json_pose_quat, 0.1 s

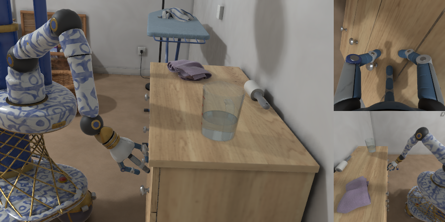R 593 147 106, 39 58 -72, 56 46 68, 45, tips 0 -30 147, 26 17 147, -26 15 146. Camera 1305 -569 781, -60 69 -41, 73 68 7
{"arm": {"position": [0.593, 0.147, 0.106], "rotation": [0.070, 0.362, 0.853, 0.370], "gripper": 0.045, "thumb": [0.000, -0.030, 0.147], "index": [0.026, 0.017, 0.147], "middle": [-0.026, 0.015, 0.146]}}

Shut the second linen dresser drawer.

{"arm": {"position": [0.600, 0.154, 0.109], "rotation": [0.073, 0.360, 0.851, 0.374], "gripper": 0.060, "index": [0.027, 0.025, 0.148], "middle": [-0.034, 0.032, 0.148]}}
